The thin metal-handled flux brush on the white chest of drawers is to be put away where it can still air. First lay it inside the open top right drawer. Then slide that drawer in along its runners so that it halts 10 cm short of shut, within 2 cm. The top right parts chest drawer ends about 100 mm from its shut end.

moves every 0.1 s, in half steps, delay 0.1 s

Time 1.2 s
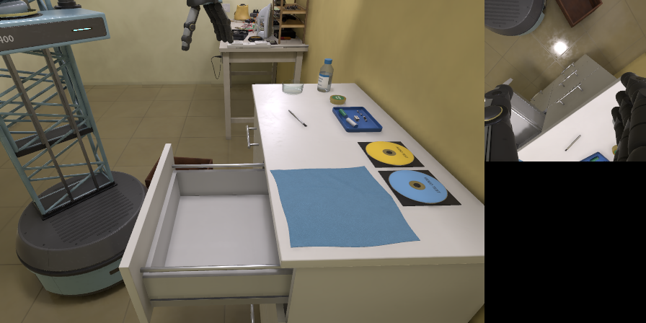C534 R468553518500600500569500572152t500408676i530590678m500590678r470590678e395398490

hold
Ri500503499r500503499
Ri500513494r500513494
Ri500520490r500520490
Ri500528482r500528482
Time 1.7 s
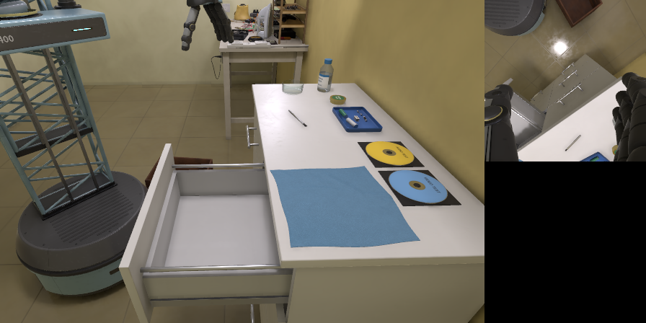C534 R468553518500600500569500572152t500408676i530594677m500590678r470594677e395398490

Ri500522485r500522485
Ri500515489r500515489
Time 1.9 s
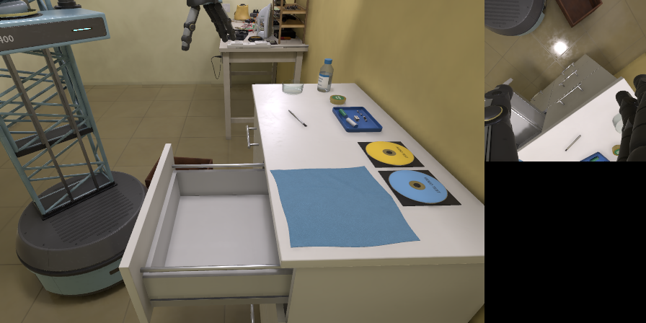C534 R468553518500600500569500572152t500407676i530614666m500590678r470614666e395398490

Ri500507494r500507494
hold
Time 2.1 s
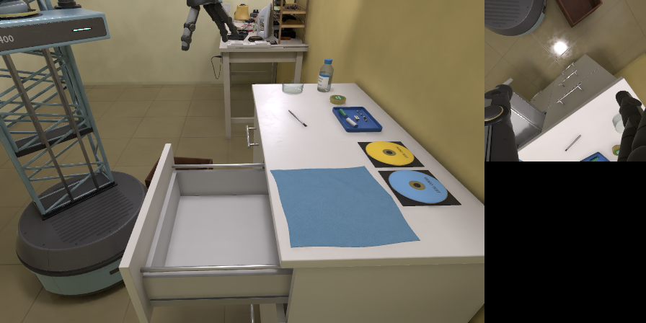C534 R468553518500600500569500572152t500407676i530622659m500590678r470622659e395398490

hold
R506502497t500504500m500497500
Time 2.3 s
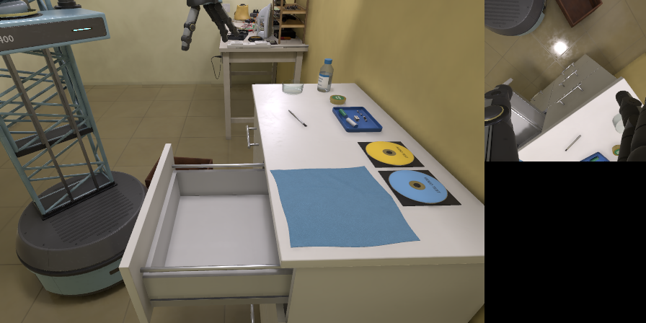C534 R468553518500600500569500572152t500407676i530622660m500590678r470622660e395398490

R512504490t500507500m500493500
R527508481t500510500m500490500
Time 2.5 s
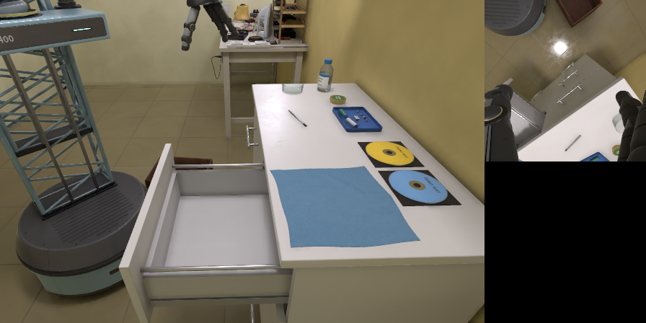C534 R469553517500600500569500572152t500408676i530621661m500589678r470621661e395398490

R539512472500502500500t500511500m500490500
R552518466502504498500t500510499m500490499
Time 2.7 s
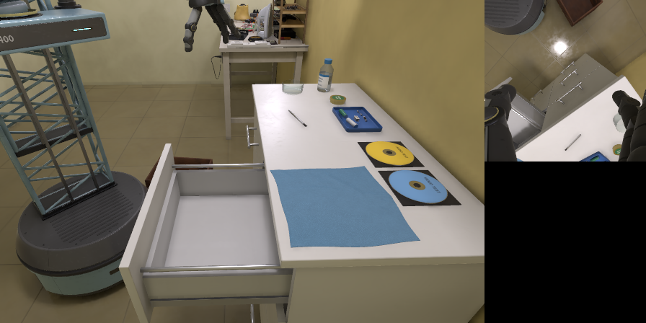C534 R471554516500600500569500572146t500414676i530621661m500583679r470621661e397399489

R560522460t500508499m500490499
R565520455502502498500t500506499m500489499
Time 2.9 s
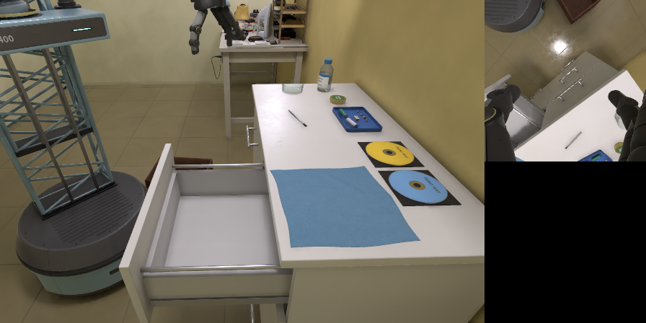C534 R476556512500600500570500571132t500421676i530621661m500576679r470621661e401402487

R565522455502504498500t500506500m500489500
R567522455t500507500m500489500
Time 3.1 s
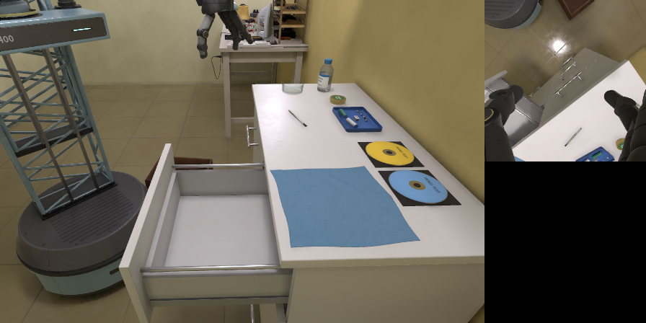C534 R483558508500600501571499571122t500425676i530621661m500570678r470621661e405405485

R566522453502504498500t500508500m500489500
R566522453502504498500t500508500m500489500
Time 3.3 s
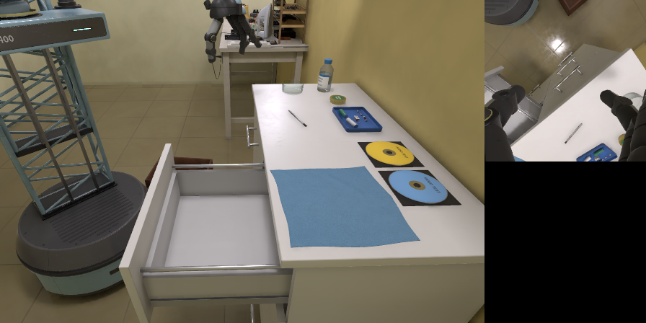C534 R490560503501600501572499570112t500428676i530621661m500563678r470621661e410409482

R566522453502504498500t500509500m500489500
R567522457501504496500t500509500m500488498
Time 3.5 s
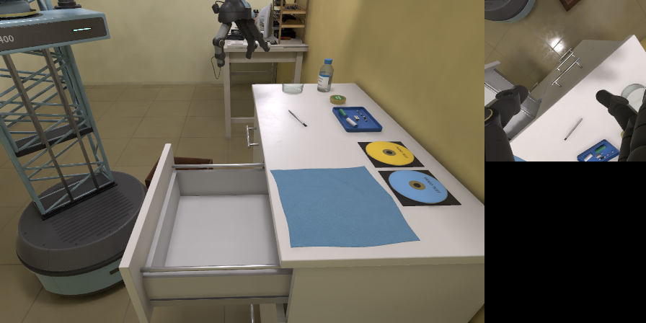C534 R497563498501600502573498569101t500432676i530621661m500557678r470621661e414413479

R567522455501506496500t500509500m500488493
R565522455t500509500m500488488
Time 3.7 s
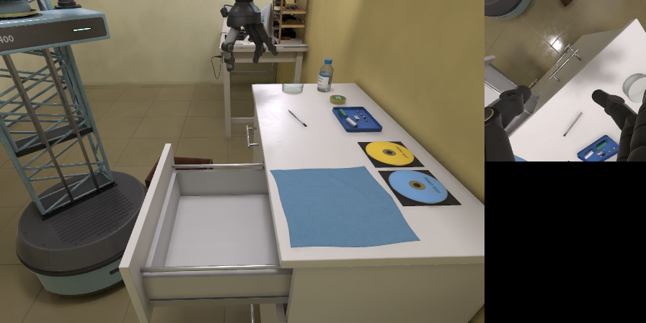C534 R506566492502600502574497567086t500438676i530621661m500548677r470621661e420420475

R565522455500504498500t500509500m500489485
R565526457502504498500t500509500m500490489
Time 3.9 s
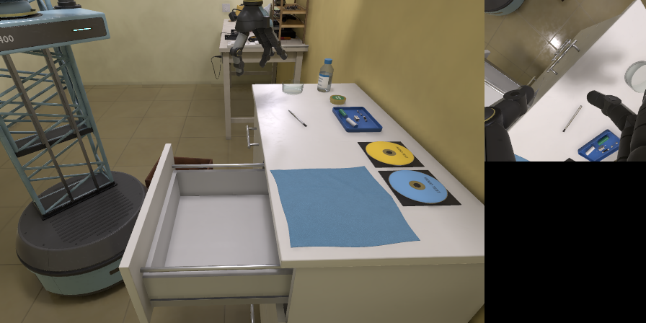C534 R511567488502600503575496566076t500442676i530621661m500541671r470621661e422423474

R565528457501506496500t500509496m500490494
R565532455t500510491m500490498
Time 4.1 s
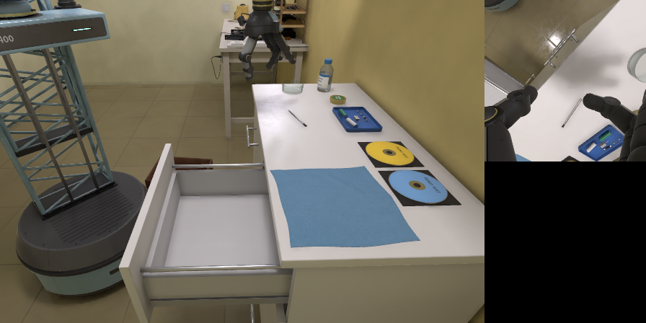C534 R518570484503600503576496565064t500447676i530621661m500534662r470621661e426428471

R563534455502504498500t500511486m500490499
R559540458502504498500t500511485m500489500
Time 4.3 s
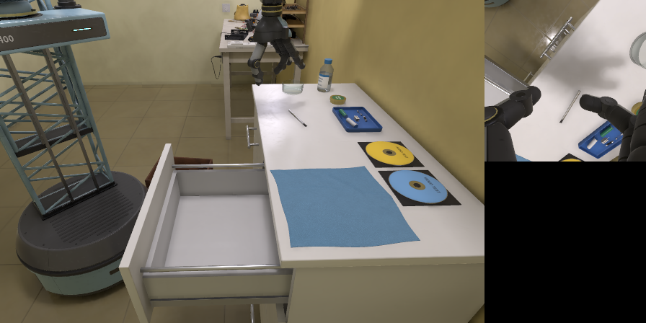C534 R526574478503600503577495564049t500455671i530621661m500527660r470621661e432438468

R556544461501504496500t500511489m500495500
R552548466501504496500t500509494m500495500
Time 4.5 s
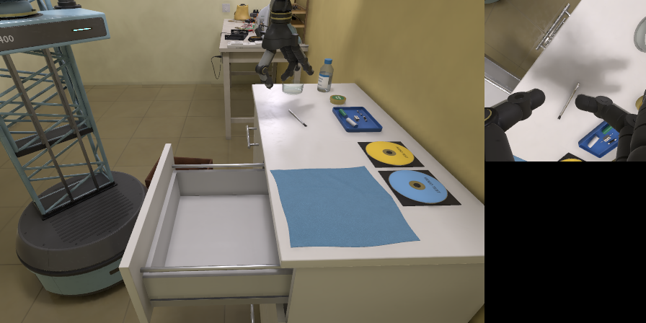C534 R531577474504600504578495562038t500461663i530621661m500522660r470621661e434441467

R551556466t500507499m500497500
R543560469500504498500t500506501
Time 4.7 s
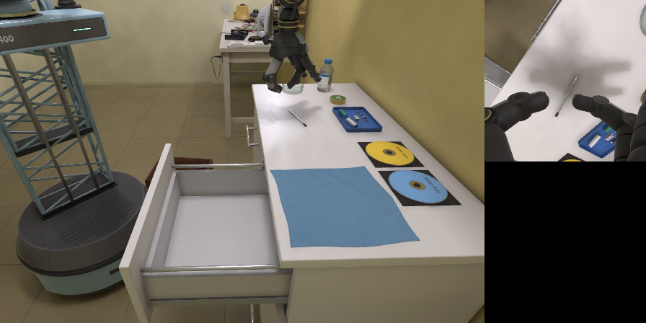C534 R537582471505600504579494561030t500467657i530621661m500520660r470621661e437448465

R534558477t500505501
R524548485501502496500t500507500
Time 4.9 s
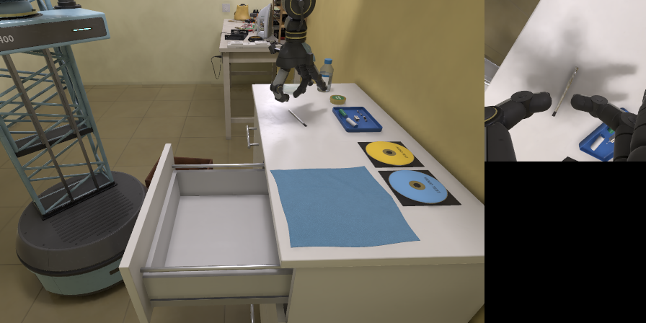C534 R541589467505600504579494560024t500470658i530621661m500518660r470621661e441456464

R514540489
R507526493t500505500
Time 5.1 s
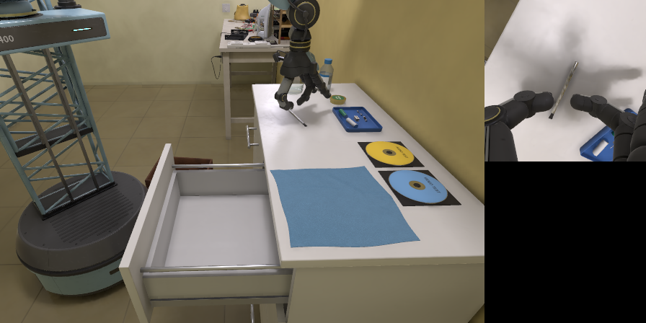C534 R544594466505600505580493560021t500473658i530621661m500517660r470621661e443462463

R502510500t500505500
Rt500505500
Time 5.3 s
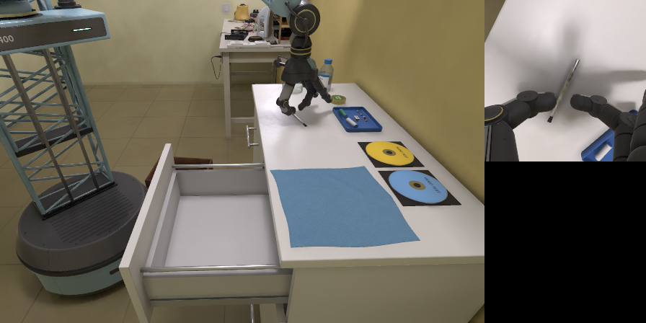C534 R545598465506600505580492560017t500477658i530621661m500517660r470621661e444465462

Rt500503498i500503497m500494497r500503497
R500500500t500501500i500504496m500500499r500504496
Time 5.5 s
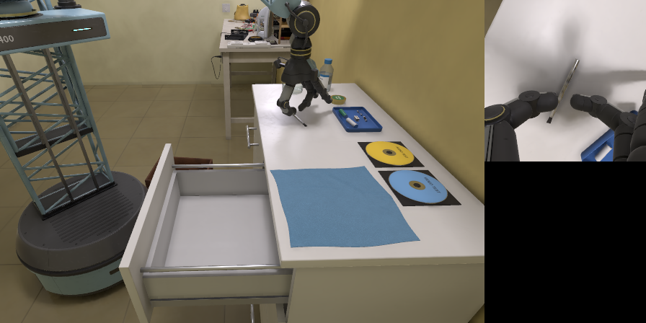C534 R545598465506600505580492560014t500479658i530621661m500517660r470621661e444465462

R500504500t500501500i500505496m500501500r500505496
R498506500
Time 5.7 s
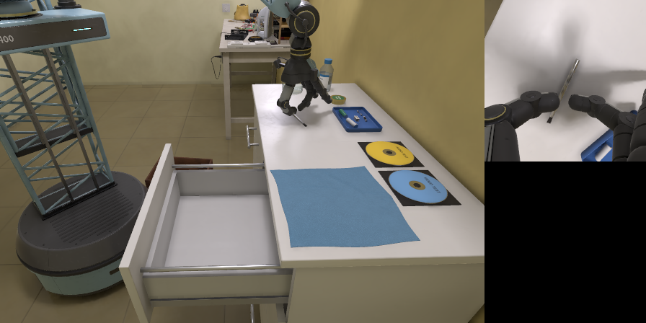C534 R545598465506600505580492560011t500480657i530620661m500515659r470620661e444465462

R498510500
R498510502
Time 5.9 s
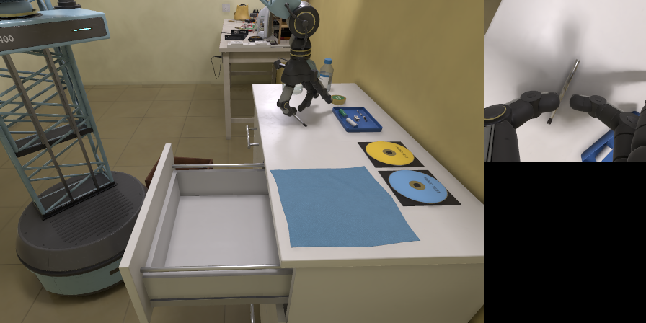C534 R545598465506600505580492560013t500480658i530623659m500516659r470623659e444465462

R500512502
R500510502
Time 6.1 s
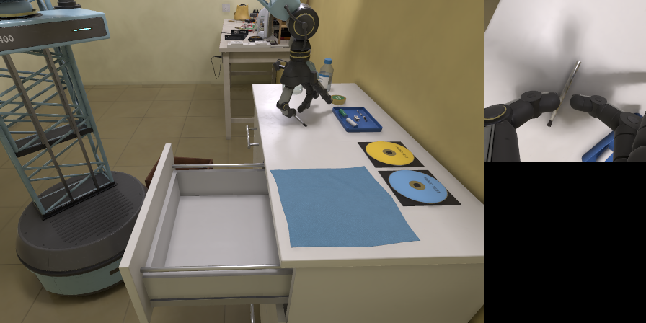C534 R545600465506600505580492560013t500481658i530625657m500517660r470625657e444466462

R500510500
R500510500
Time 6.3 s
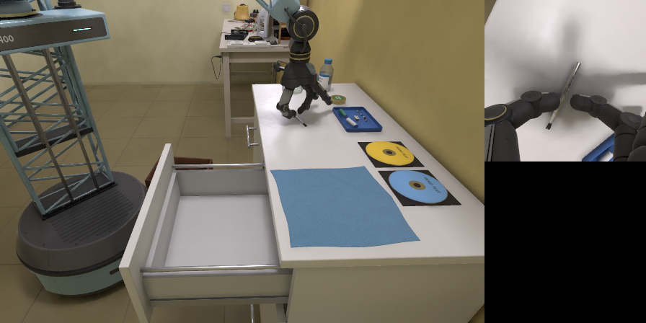C534 R545601465506600505580492560013t500481658i530625657m500517660r470625657e444467462

R498510498
R498510498
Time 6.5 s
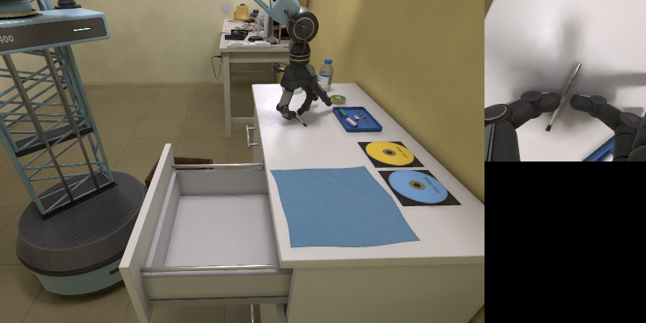C534 R545602465506600505580492560013t500481658i530625657m500517660r470625657e445468462

R500510500
R500498500
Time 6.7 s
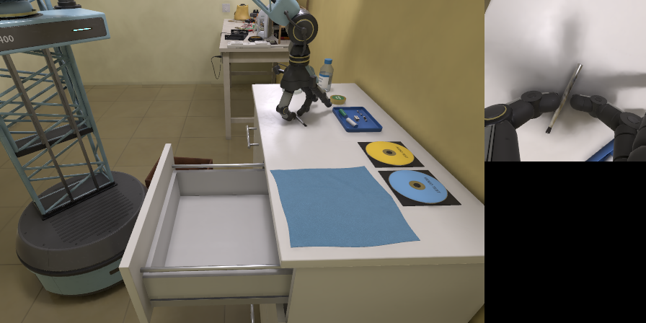C534 R545603465506600505580492560012t500481657i530625657m500517660r470625657e445468462

hold
hold
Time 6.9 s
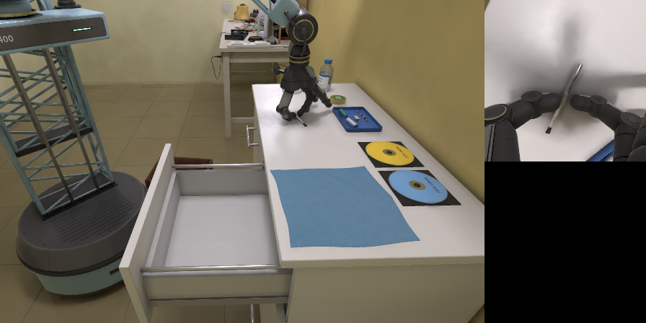C534 R545603465506600505580492560012t500481657i530625657m500517660r470625657e445468463

hold
hold
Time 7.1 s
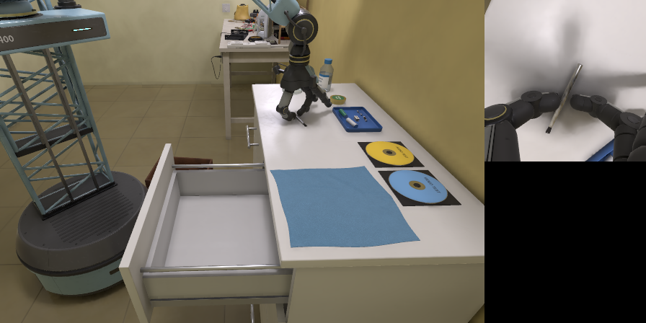C534 R545603465506600505580492560013t500481658i530625657m500517660r470625657e445468462

hold
R500500500t500503500m500498500
R500502500t500505500m500496500
hold
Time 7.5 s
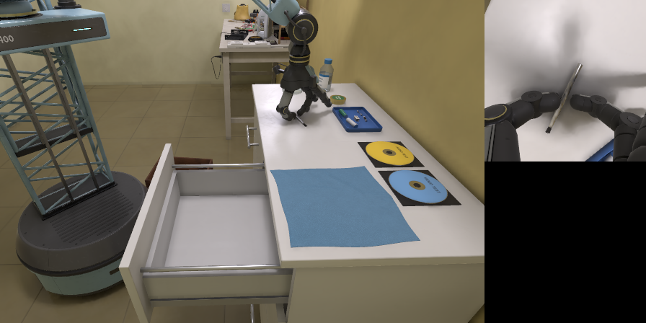C534 R545603465506600505580492560011t500482658i530625657m500516660r470625657e445468462

Rt500504500m500496500
Rt500503500m500496500
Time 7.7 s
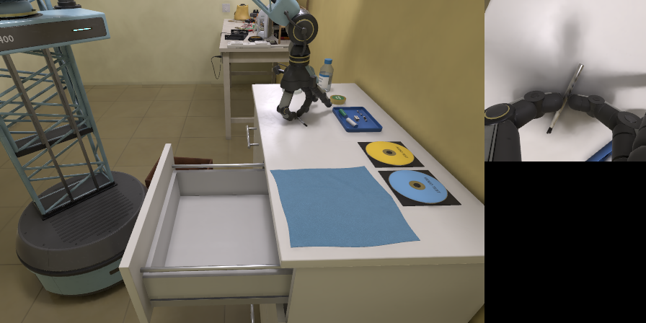C534 R545603465506600505580492560004t500485657i530625657m500513660r470625657e445468462

Rt500503500m500496500
Rt500503500m500496500
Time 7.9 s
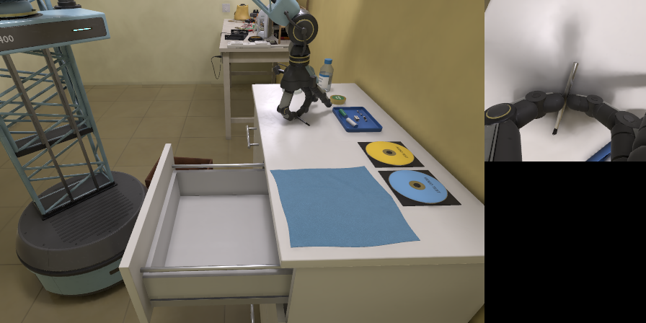C534 R545603465506600505580492560002t500487658i530625657m500511660r470625657e445468462

Rt500504500m500496500
Rt500500499i500498501m500498499r500498501
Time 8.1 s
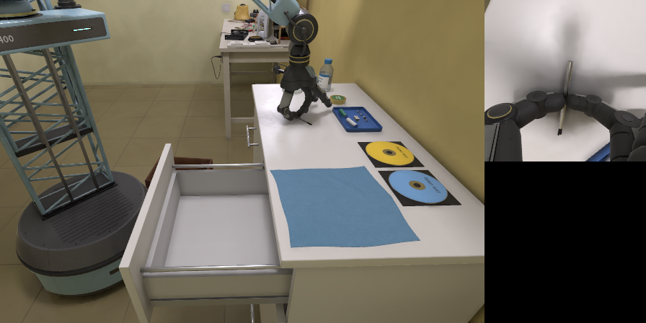C534 R545603465506600505580492560000t500487658i530625657m500510660r470625657e445468462

Rt500501498i500495505m500495497r500495505
R500500500i500493506r500493506
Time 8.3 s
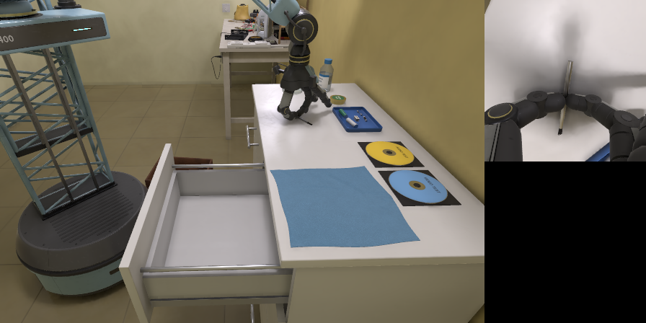C534 R545603465506600505580492560000t500488658i530623658m500510660r470623658e445468462

R500492500t500503499i500492506m500495497r500492506
R500484500i500492506r500492506
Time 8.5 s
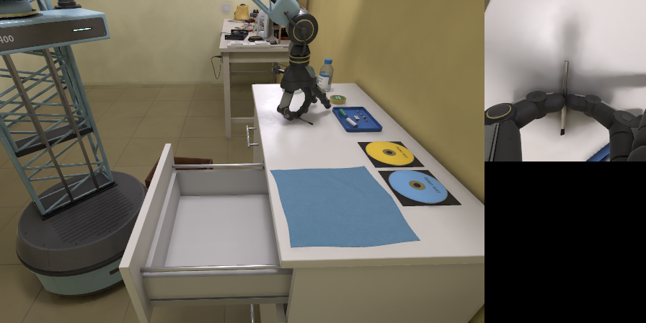C534 R545603465506600505580492560000t500487657i530620661m500510660r470620661e445468462

R500476500i500492506r500492506
R500470500i500492505r500492505
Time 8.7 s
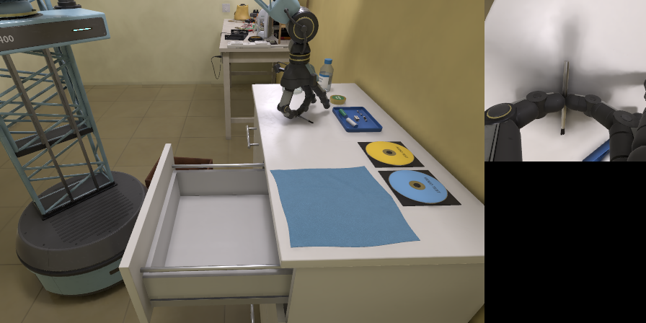C534 R545600465506600505580492560000t500487658i530614666m500510660r470614666e444466462

R500462498i500492505r500492505
R498460498i500492505r500492505
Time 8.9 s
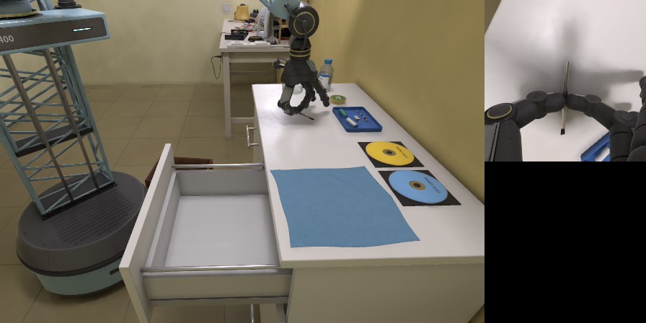C534 R545598465507600505580492560000t500487658i530609669m500510660r470609669e444465463

R498472500i500492504r500492504
hold
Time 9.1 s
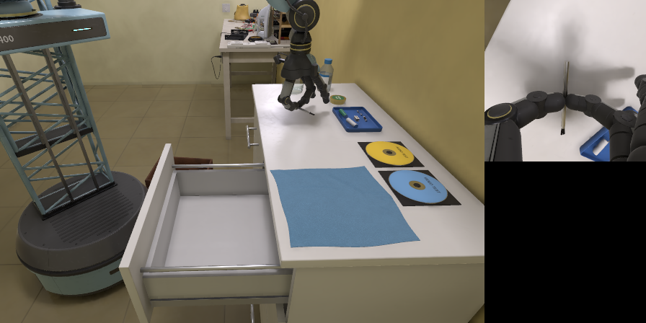C534 R545593465507600505580492560000t500487658i530605671m500510660r470605671e443462462

hold
R500500500
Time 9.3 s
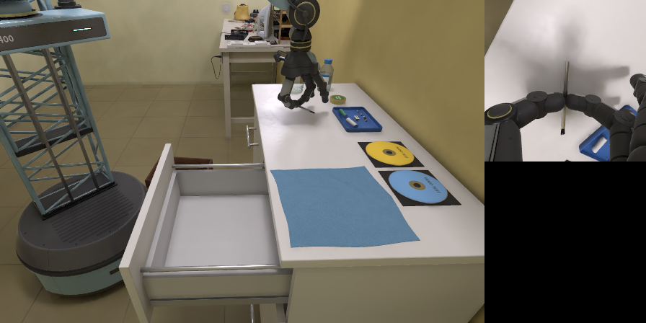C534 R545593465507600505580492560000t500487658i530600673m500510660r470600673e443461462

R498498498
R491498485500496500500
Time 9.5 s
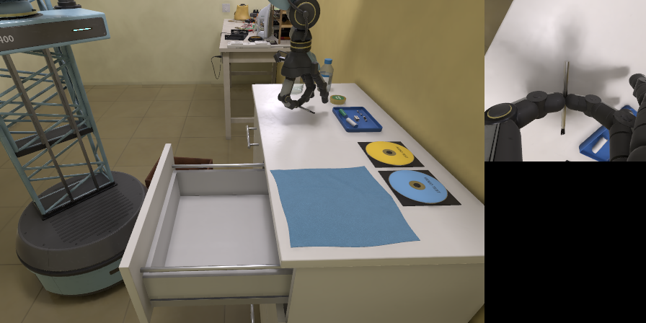C534 R545593465506600505580492560000t500487658i530600673m500510660r470600673e443461462

R480498469500492500500
R465494446500488500500
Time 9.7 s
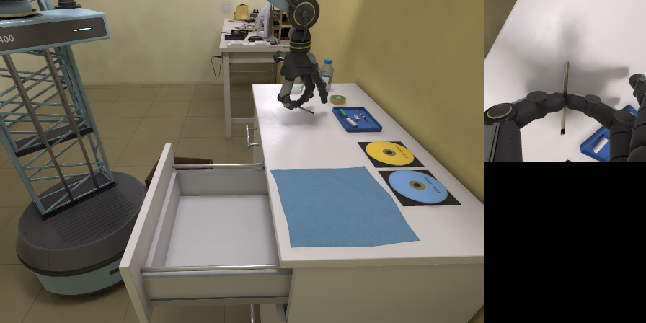C534 R544593463506600505579492561000t500487658i530600673m500510660r470600673e442461462

R452492428502482500500
R443492413502474500500
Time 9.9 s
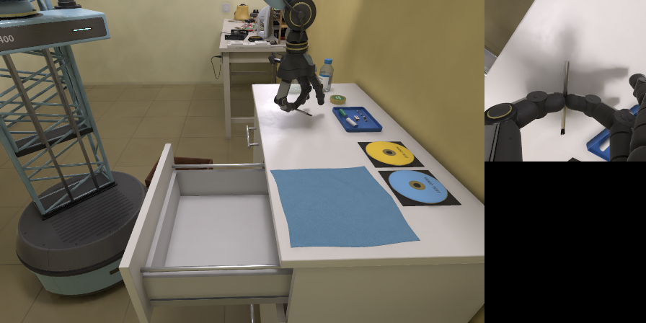C534 R540592457506600505575492565000t500487658i530600673m500510660r470600673e440459458

R437494404502470500500
R437492404504468499500
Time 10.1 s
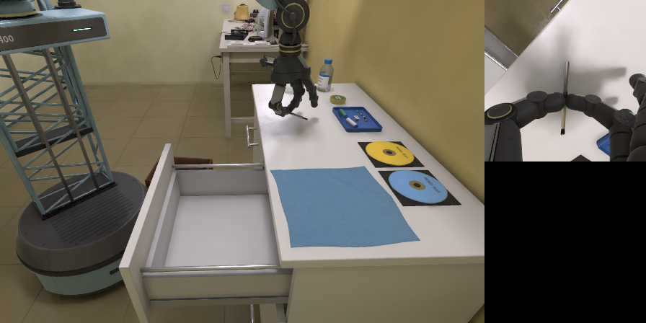C534 R533592448506600507568491572000t500488658i530600673m500510660r470600673e437455450

R435492405504466499500
R437492404502464500500
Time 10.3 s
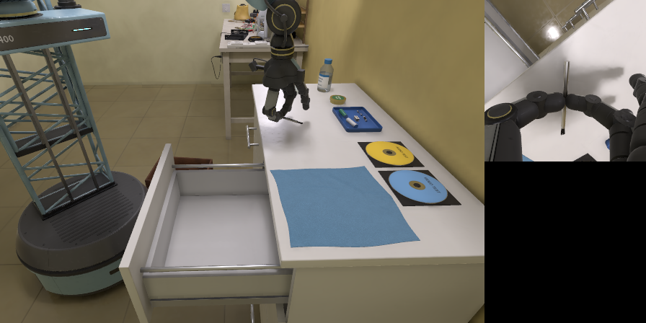C534 R526591438506599509559490580000t500488658i530600673m500510660r470600673e432452442

R437492406502464500500
R437494406502464500500
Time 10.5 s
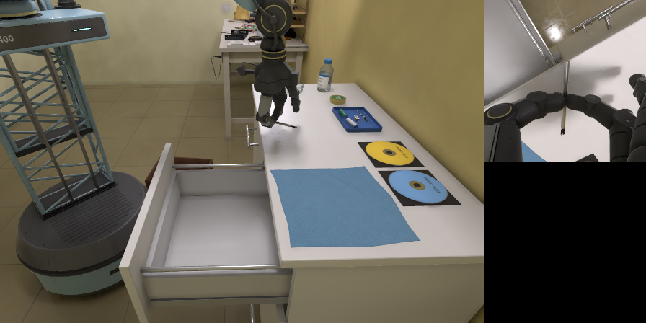C534 R518590426505599510545489589000t500488658i530600673m500510660r470600673e424449429

R435494405502464500500
R437492406504464499500
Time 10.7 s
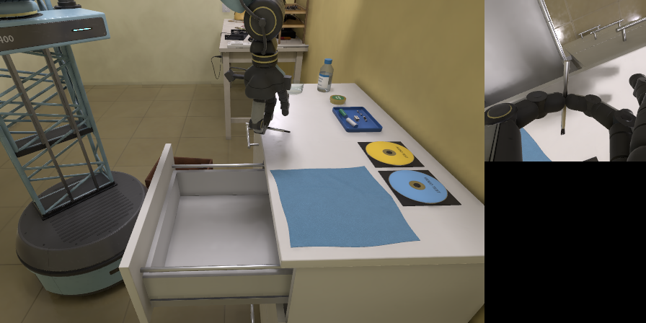C534 R513590419504599511536488593000t500488658i530600673m500510660r470600673e422449425

R438492408504466501500
R437496404502468502500
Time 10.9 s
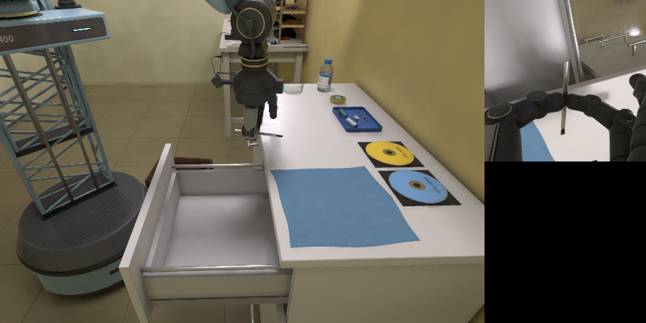C534 R506589409503599513523487596000t500488658i530600673m500510660r470600673e416448417

R437500406502470500500
R440516410502472500500
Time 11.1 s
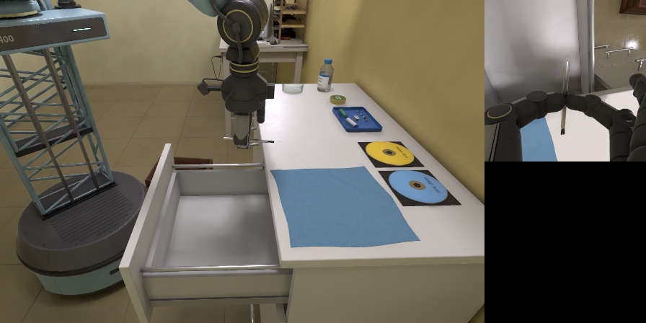C534 R498588397501599514509486599000t500488658i530600673m500510660r470600673e407449407

R443536415502476500500
R454564431500486500500
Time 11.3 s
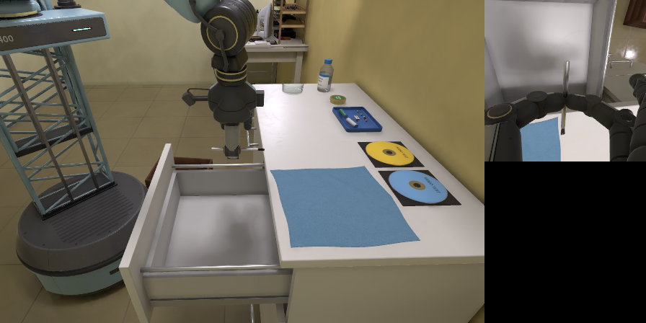C534 R493590390500599515501485599000t500487658i530600673m500510660r470600673e405450404

R466584448
R478602470
